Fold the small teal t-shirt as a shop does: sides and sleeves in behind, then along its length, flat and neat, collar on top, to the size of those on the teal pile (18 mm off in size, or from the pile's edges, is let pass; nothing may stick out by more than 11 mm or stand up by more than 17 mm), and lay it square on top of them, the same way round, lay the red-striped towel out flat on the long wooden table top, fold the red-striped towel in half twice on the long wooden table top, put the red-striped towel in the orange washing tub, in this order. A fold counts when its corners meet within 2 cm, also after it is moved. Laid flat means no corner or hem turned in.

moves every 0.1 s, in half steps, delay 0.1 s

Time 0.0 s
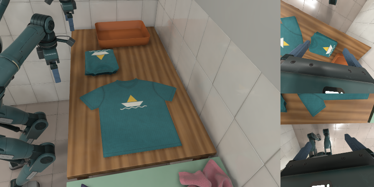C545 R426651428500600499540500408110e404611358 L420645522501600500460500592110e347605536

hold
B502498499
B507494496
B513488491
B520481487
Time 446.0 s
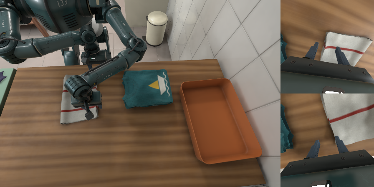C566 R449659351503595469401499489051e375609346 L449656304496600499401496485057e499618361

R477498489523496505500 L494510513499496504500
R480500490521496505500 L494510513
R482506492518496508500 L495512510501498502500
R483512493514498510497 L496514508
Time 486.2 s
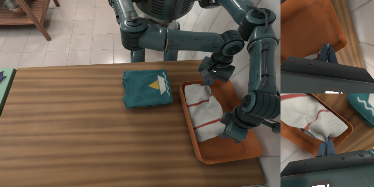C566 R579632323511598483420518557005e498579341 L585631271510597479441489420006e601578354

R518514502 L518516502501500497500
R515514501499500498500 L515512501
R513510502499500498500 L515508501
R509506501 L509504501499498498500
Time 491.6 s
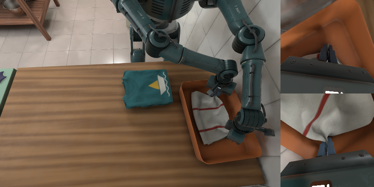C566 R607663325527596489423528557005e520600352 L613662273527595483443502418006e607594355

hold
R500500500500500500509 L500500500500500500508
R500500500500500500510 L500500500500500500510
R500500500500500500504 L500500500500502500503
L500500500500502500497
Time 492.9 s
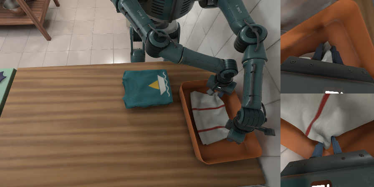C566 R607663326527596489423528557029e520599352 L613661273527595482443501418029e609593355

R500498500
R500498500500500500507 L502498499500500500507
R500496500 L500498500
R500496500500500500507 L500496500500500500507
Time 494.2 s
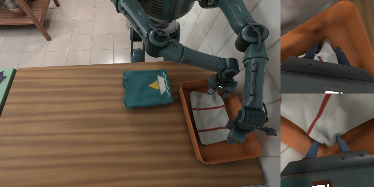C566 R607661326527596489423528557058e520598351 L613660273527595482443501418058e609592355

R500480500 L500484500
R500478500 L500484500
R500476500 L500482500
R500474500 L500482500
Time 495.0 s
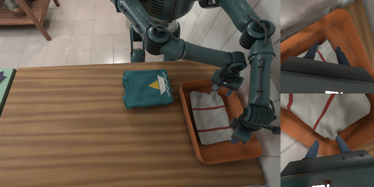C566 R607651325527596489423528557058e519594350 L613653273527595482441501419055e611588355

R499488503 L498494501504514499500
L500498500
Le500508500
R501494502 L500498500502508499500
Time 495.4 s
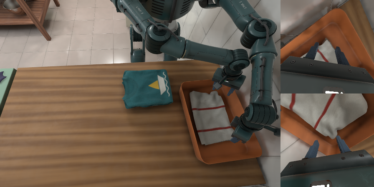C566 R606649326526596489422528557058e519592350 L613652273526595482435504424055e612588355

R498486507501500502500 L500494500506520498496
R498482511501500504500 L498492501508528497500
R496480512 L498492501508530497496
R495482515503500501500 L498492501507530495500
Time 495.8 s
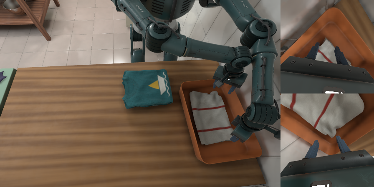C566 R606646327525596489422526557058e519590350 L613651273525595482425508435051e612588356

R493484515503500503500 L498492501507528495500
R496488512 L498494501506522498500
L500498500504510499500
L500500500502502499497e492490496
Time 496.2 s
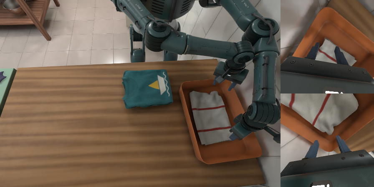C566 R605643330523597491422524557058e519588349 L612649273524595482415512450051e614587356

R499500503 L497500499502502499496e493486498
R497494510 L500496500502512499500e498490501
R495490515501500502500 L498498501504520499500
R493490517 L498498501506522498500
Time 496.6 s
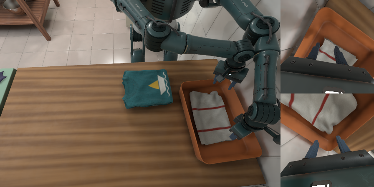C566 R605642331523597491422524557058e518588349 L612649273524595482412514455047e612585356

R495492515501500502500 L496498501506520498500
R496494512501500502500 L498500501506518498500
R498496511 L498500501504514499497
R498498507 Le495492498
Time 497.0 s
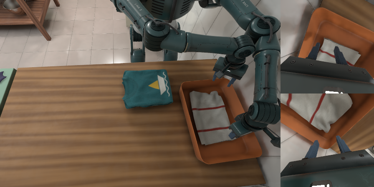C566 R604641334522597491421523557058e517587349 L612649273523596483407517468046e613585356

L500500500
hold
hold
hold
hold
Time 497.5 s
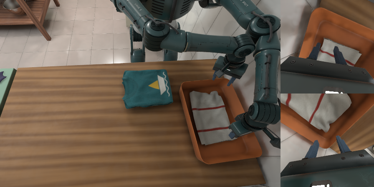C566 R604641335522597491421523558058e517587348 L612649273523596482406517470044e612584356

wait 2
Le492490496
L500500500500500500495
R492500501 L500500500
R484500502 L501506502500498500496
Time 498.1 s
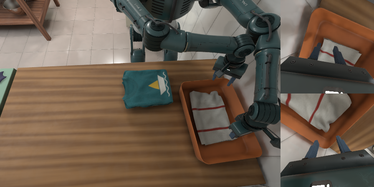C566 R603641335522597491421523557058e517587348 L612649273523596482406517470039e612583356

R475500501 L503508501500494500496
R470500500 L503508501501494502496
R467500501 L503510503501494502496
R463500503 L505510502501492502496
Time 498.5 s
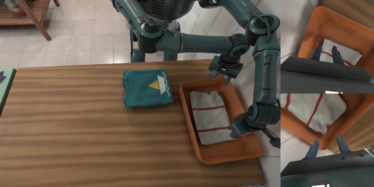C566 R598641335522597491421523557058e512587346 L612650273523596483407516467031e611584355

R461500503 L505510502501492502496
R460500502 L503510501501492502496
R463500503 L503510501499494503496
R467500501 L503510501499494503496
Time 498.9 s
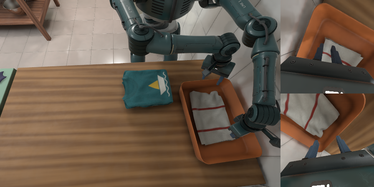C566 R590641336522597491421523557058e504586343 L613653274522596485409515461023e611586355

R471502502 L503508501501494502496
R477502502 L503508501501494502496
R485500501 L501504502500498500496
L503502501500500500496
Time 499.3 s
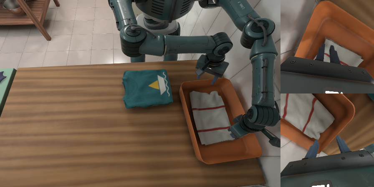C566 R584641336522597491421523557058e497586341 L613654274521597486410514458015e610587355

L502500499500500500496
L499500498500500500496
hold
L500500500500500500497
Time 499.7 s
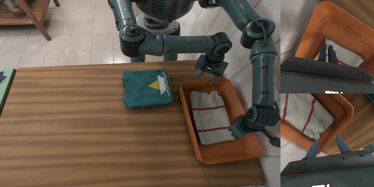C566 R584641336522597491421523557058e497586341 L614654274522597486410514458008e610587355

hold
hold
L500504500
L500508500
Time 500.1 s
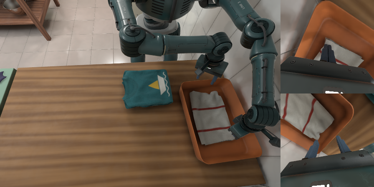C566 R584641336522597491421523557058e497586341 L614654274522597486410514458000e610587355

L498512501
L498512501
L500512500
L500512500
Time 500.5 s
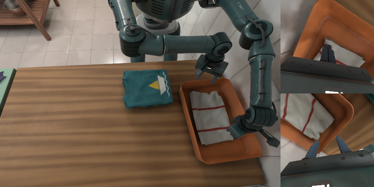C566 R584641336522597491421523557058e497586341 L614657274522597486410514458000e610589355

L500512500
L500512500
L500512500
L500512500
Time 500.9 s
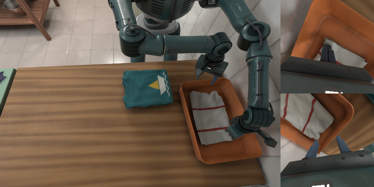C566 R584641336522597491421523557058e497586341 L614659274522597486410514458000e609590355

L500512500
L500512500
L502512499
L502512499
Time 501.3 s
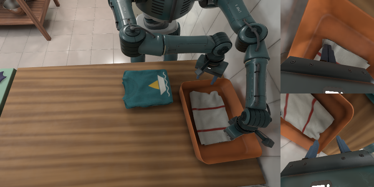C566 R584641336522597491421523557058e497586341 L614662274522597486410514458000e608592355

L500512500
L498512501
L500500500
hold
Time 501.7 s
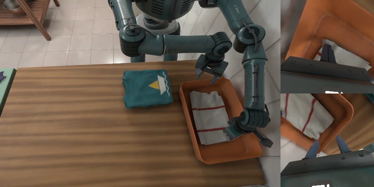C566 R584640336522597491421523557058e497586341 L614663274522597486410514458000e608594355

L500502500
hold
hold
hold
L498496501
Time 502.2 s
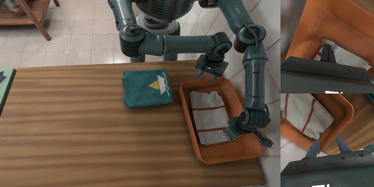C566 R584641336522597491421523557058e497586341 L614663274522597486410514458000e608593355

L498488501
L499482498
L501478497
L499476498498500501500
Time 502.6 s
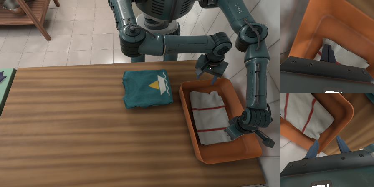C566 R584641336522597491421523557058e497586341 L613660274522597486410514458000e609592355

L499474498
L499476498
L499478498
L500482500
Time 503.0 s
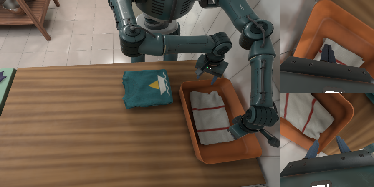C566 R584641336522597491421523557058e497586341 L613655274521597485410513458000e610589355

L500484500
hold
hold
hold
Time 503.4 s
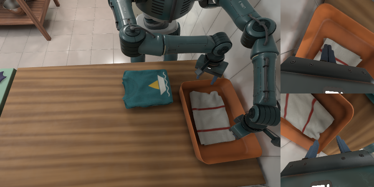C566 R584641336522597491421523557058e497586341 L613653274521597485410513458000e611587355

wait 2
R494492500500500500503 L497488499500500500508
R486482503501500502507 L494476500499500503513
R480476503 L491466499
R478474504501500502504 L491466499499500503510
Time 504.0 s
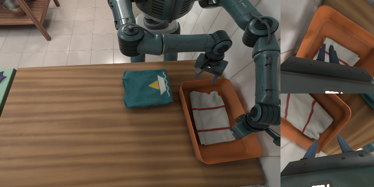C566 R582638337521597492421522557065e496585340 L612649274520597485410512458013e611585355

R473472501 L487462498
R468468505501502504506 L485458499499500503512
R462466505 L481454500
R459464504501500504505 L478452499497500503513e498466501
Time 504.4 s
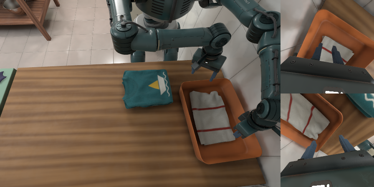C566 R576632337519598492421520558075e491582340 L610641273519597484410510458034e612581356

R453464504501500504500 L472452499
R449464506499500504505 L468450501497500503514
R444462505499500504500 L463450503
R440462505502500506505 L461450503499500504514
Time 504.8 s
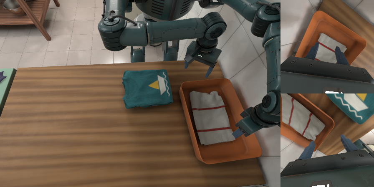C566 R566624338517598492421518558085e483577339 L604630274517597482410508458057e612574356

R434462505 L453450504499502504500
R432462505501500504505 L449450506498502505513
R430462506500500506500 L443452508498500505500
R428464507502500506505 L441454508498500505512
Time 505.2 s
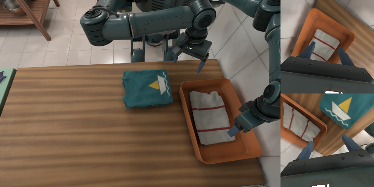C566 R552616339514599493420516559095e471574340 L594620275514597480409504458078e609569357

R427466505502500506500 L439456509e474474503
R427468505501500504504 L439458509499502503510e472474504
R429470504501502504500 L442462510499502503500e472476504
R433472503501502504503 L442466510498500505508
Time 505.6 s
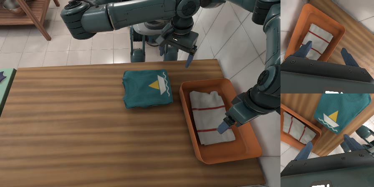C566 R536609341511599493420513559104e459571343 L581611277511597479409502459097e604564357

R437474503501500504500 L444468509
R440478505499500504503 L448470508499500503505
R446480504 L454476508
R454484502501500502500 L460480508499500503500
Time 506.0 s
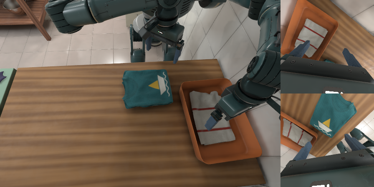C566 R523604341509599493420511559110e447569347 L569604279509597478409499459110e598560358

R473490501 L476488504
R492496501501500502500
hold
hold
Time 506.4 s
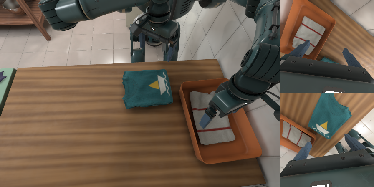C566 R518602342508600494420510559110e442569350 L565602280508597478409498459110e595559358

L500500500
hold
hold
hold
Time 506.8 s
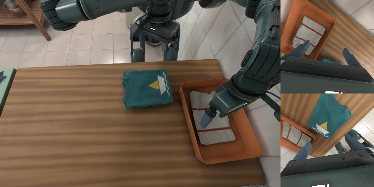C566 R518602342507600494420510559110e443569350 L565602280508597478409498459110e595559358

hold
hold
hold
hold
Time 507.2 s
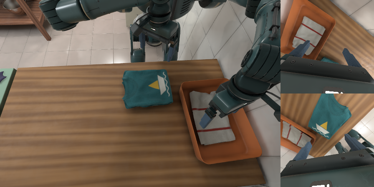C566 R518602342507600494420510559110e443569350 L565602280508597478409498459110e595559358

done
